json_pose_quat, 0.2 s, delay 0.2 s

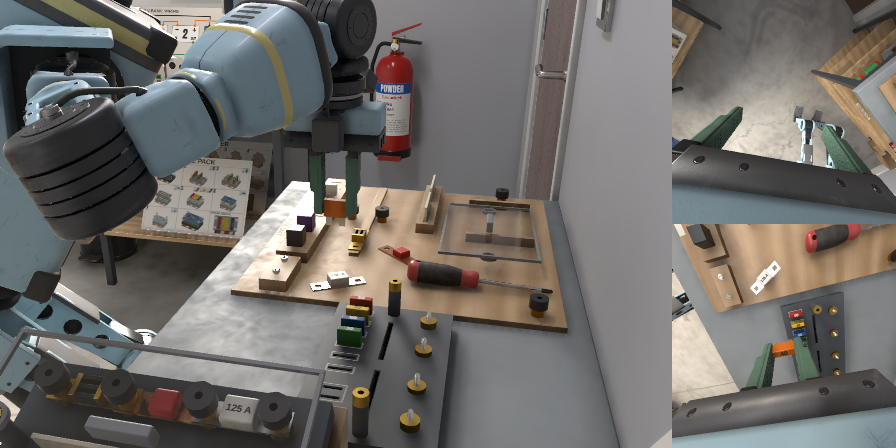R 359 -459 975, 1 0 -100, 85 -52 1, 28. L 418 369 1046, 0 0 -100, 0 -100 0, 110. Base. Camera 128 -1147 1255, 29 87 -39, 95 -32 0
{"right": {"position": [0.359, -0.459, 0.975], "rotation": [0.001, 0.873, 0.488, 0.005], "gripper": 0.028}, "left": {"position": [0.418, 0.369, 1.046], "rotation": [0.000, 1.000, 0.000, 0.000], "gripper": 0.110}, "base": [0.000, 0.000, 0.000]}

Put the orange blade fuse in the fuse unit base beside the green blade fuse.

{"right": {"position": [0.340, -0.542, 0.935], "rotation": [0.001, 0.873, 0.487, -0.001], "gripper": 0.000}, "left": {"rotation": [0.000, 1.000, 0.001, 0.000]}}
